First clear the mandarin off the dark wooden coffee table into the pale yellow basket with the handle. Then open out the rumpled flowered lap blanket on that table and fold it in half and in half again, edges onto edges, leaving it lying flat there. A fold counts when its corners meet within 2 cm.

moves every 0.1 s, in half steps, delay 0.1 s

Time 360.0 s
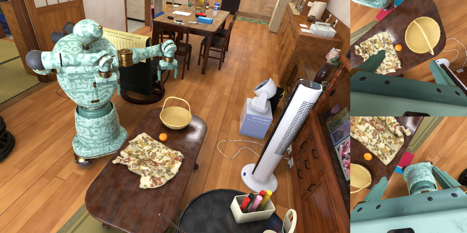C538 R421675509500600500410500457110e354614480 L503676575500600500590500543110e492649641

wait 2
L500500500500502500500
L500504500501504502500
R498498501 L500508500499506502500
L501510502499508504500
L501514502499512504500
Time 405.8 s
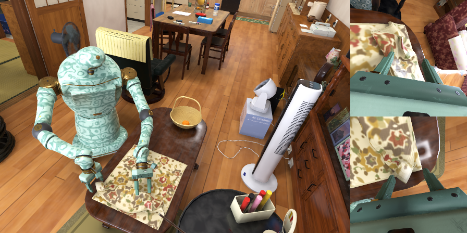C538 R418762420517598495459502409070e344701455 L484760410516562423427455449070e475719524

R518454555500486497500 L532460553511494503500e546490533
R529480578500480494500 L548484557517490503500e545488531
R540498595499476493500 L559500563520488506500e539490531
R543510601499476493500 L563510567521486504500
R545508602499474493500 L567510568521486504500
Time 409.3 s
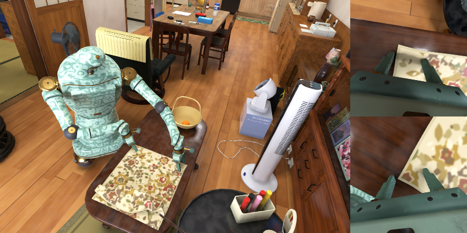C538 R456783515537593510536496407070e370724480 L539783476523596485460495409070e498717549

R499506499
R499510499
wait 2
R497508500501502501460 L499506501501500499460
R497506500501502501460 L500504500503500500460
R499506504503500500460 L499504501503500500460
R497508508504498501490 L500506503503500500490
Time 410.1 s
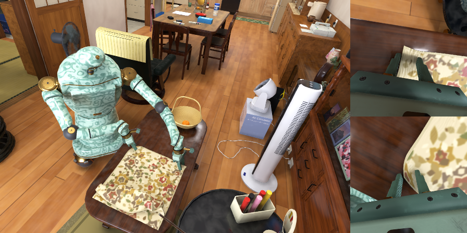C538 R456783513538592508535494406021e369724480 L539783476523596485460496409034e498717548

R497508511506500503490 L497506500500500500490
R497508511504500504490 L497506500500500500490
R497508511503500503493 L499508499501500501490
R499508510504500501494 L497508497501502501490
R499508510504498501494 L497508497500500500490
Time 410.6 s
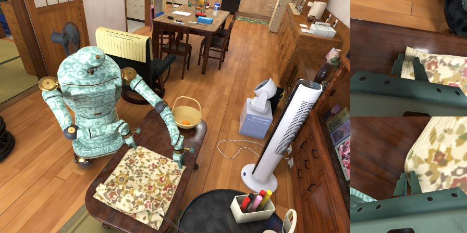C538 R456783513537592508535494406011e370724480 L540783476523596486460496409024e498717549

R499508510504498501495 L497508497500500500490
L496508496500500500490
L496508496499500501490
L496508496499500501490
R497510511504500501490 L496510496499500501490
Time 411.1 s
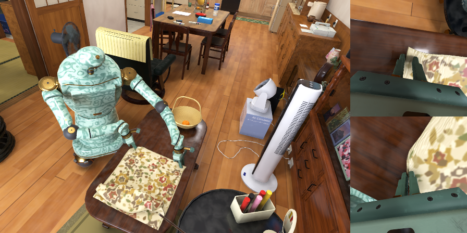C538 R456783513537592508535494407006e369724480 L540783477524596486460496409019e498717549

L494510494500500500491
L494510494500500500491
hold
R497508511
R497506511 L494506494
R497502511 L494502494
R496498510 L496498496499500501491
